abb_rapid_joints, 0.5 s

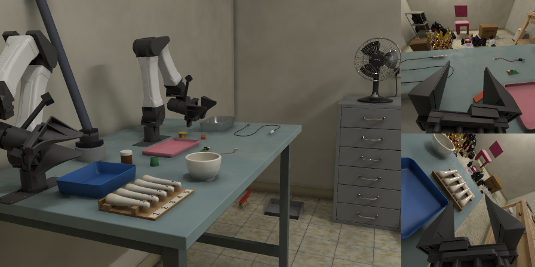R joints -70 -25 150 63 21 27, 247 -327 945, 86 37 -35, 49 -42 76, 70. L joints -83 -5 152 40 11 71, 252 437 931, 97 -14 -19, -17 -97 -19, 75. Camera 884 -1023 1150, -41 89 -21, 91 41 -3
T_ROB_R: MoveAbsJ [-70.0,-24.8,149.8,63.1,20.6,26.9], vmax, fine, tool0;
T_ROB_R: g_MoveTo 70.0;
T_ROB_L: MoveAbsJ [-83.4,-4.8,152.1,40.2,11.0,71.2], vmax, fine, tool0;
T_ROB_L: g_MoveTo 75.0;

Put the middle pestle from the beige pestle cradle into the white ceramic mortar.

T_ROB_R: MoveAbsJ [-36.5,-22.0,134.7,48.1,41.7,19.9], vmax, fine, tool0;
T_ROB_R: g_MoveTo 38.0;
